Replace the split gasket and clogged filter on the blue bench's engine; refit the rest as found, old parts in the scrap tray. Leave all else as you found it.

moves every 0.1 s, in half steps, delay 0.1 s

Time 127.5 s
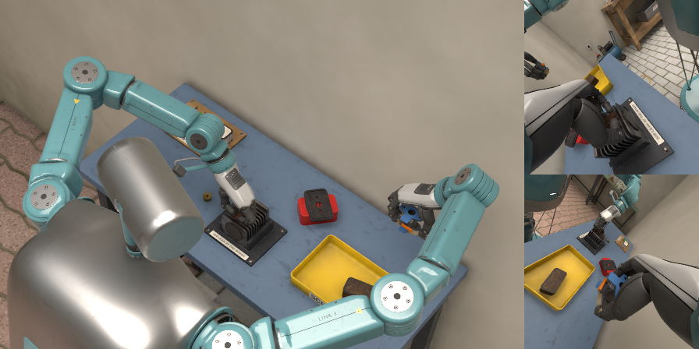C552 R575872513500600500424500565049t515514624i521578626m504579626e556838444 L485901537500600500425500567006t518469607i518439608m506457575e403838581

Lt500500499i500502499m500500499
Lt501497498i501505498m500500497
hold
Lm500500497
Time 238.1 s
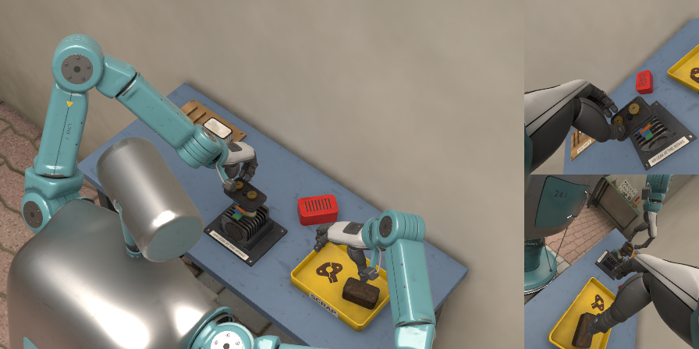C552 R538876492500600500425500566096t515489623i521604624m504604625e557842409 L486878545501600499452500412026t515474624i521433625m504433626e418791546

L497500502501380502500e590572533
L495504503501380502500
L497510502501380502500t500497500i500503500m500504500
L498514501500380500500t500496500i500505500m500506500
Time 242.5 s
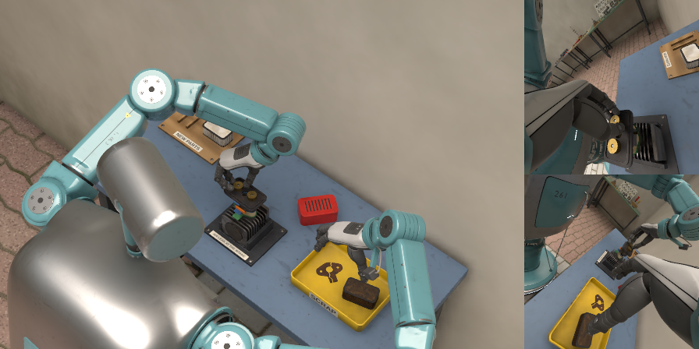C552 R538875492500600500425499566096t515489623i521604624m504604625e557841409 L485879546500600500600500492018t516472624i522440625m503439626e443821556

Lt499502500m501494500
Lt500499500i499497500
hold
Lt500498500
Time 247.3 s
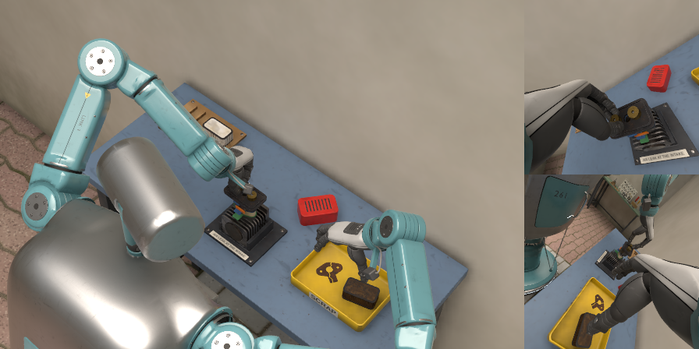C552 R538876492500600501425499566096t515489623i521604624m504604625e557841409 L486881545500600500440500420012t516469624i521442625m504441625e414806565

L496500498500612500500
L497500499500606500500e419548541
L497500499498594501500
L497500499498584501500
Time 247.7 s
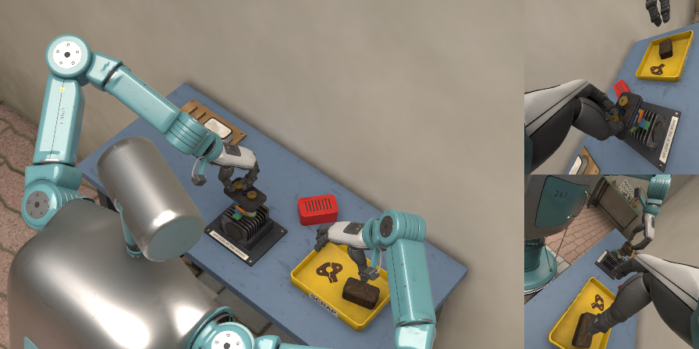C552 R538876492500600501425499566096t515489623i521604624m504604625e557841409 L485881545500600501401500484012t516468624i521442625m504441625e398816574

L498500501498582501500
L498498501497582499500e493574529
L498498501497582499500e511598531
L498500501500590500500e534606525
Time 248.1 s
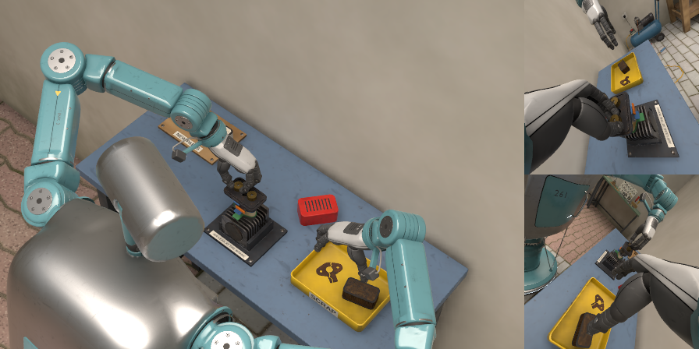C552 R538875492500600501425499566096t515489623i521604624m504604625e557841409 L485881544500600500407500536012t516469624i521442625m504441625e395825578

L497500502501604502500
L497500502500616500500
L498500501500622500500
L496502501501622502500
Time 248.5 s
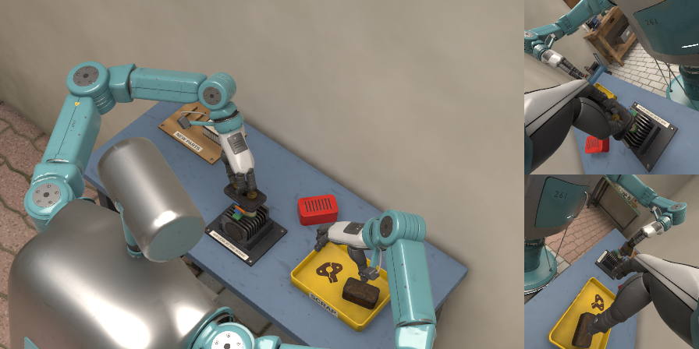C552 R538876492500600500425500566096t515489623i521604624m504604625e557842409 L485881545500600499468501595012t518468624i521440625m504442625e411844580

L498502501503620501500e606494464
L498502501503620501500t497487496i499512496m500507497
L498500501503620501500t497484495i499513495e593464449
L499500503503620501500t497483494e580434443
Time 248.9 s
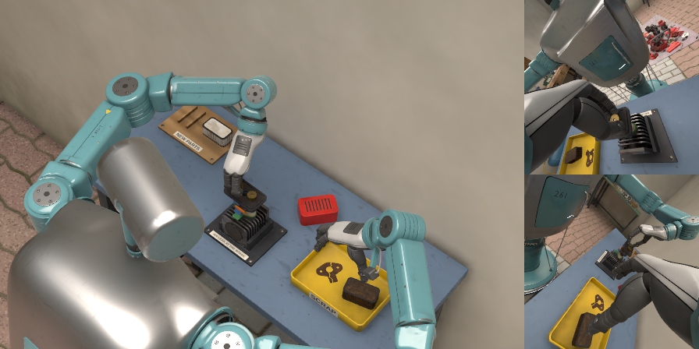C552 R538876492500600500425500566096t515489623i521604624m504604625e557841409 L484881545500600499552501585012t517469624i520442625m504442624e432842571

L501500504503620501500e561418440
L502500503502610499500t497482494e546422443
L501500502503592501500e530434451
L501500502503578501500e517450464
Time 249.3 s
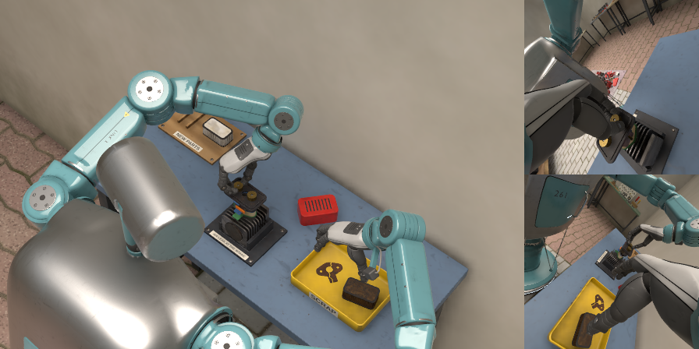C552 R538876492500600500425500566096t515489623i521604624m504604625e557841409 L485881546500600499597500524012t518469624i520441625m504443624e442827560

L501500502502572499500e510468476
L501500502502556499500t494482494i500513495
L499500503503530498500
Lt492483494
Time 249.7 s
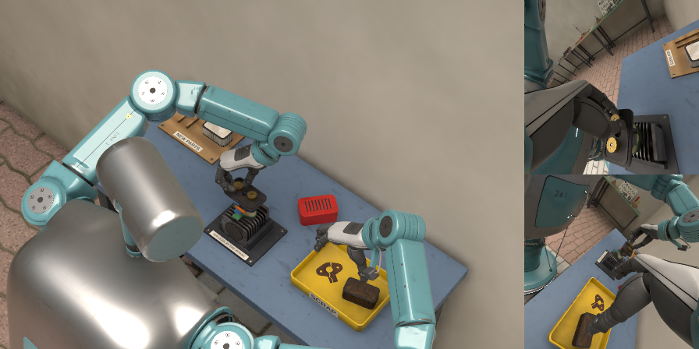C552 R538876492500600500425500566096t515489623i521604624m504604625e557841409 L485881546500600499599500486011t520468624i521441625m503443624e443823557

hold
Lt491483494
hold
hold
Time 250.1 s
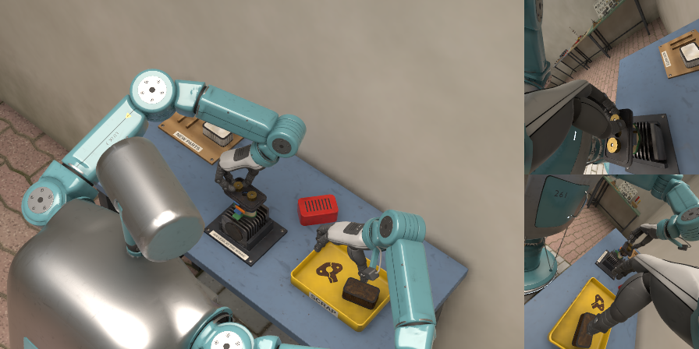C552 R538876492500600500425499566096t515489623i521604624m504604625e557841409 L485881546500600500599500486011t520468624i521441625m503443624e443823557

L499500503t490483493
L499500503
hold
Li499510497m501508497
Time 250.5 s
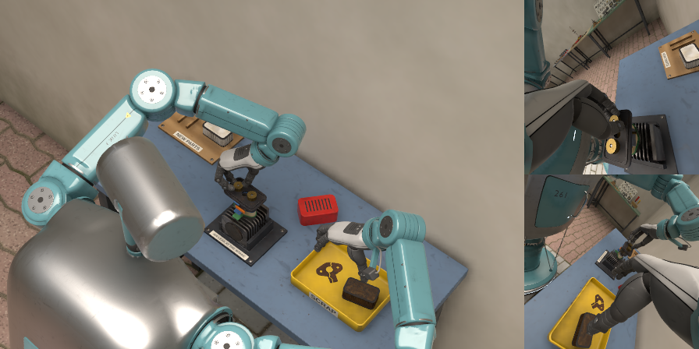C552 R538876492500600500425499566096t515489623i521604624m504604625e557841409 L485881547500600501599500486010t517468624i521444624m503441625e443823557

hold
Lt494486495i500506498m501507497
L498500497498504501500t498495499i500502499m501503499
L498500497498506501500t500501500i500500499m500499500
L499498498500502500500t500501500i500498500
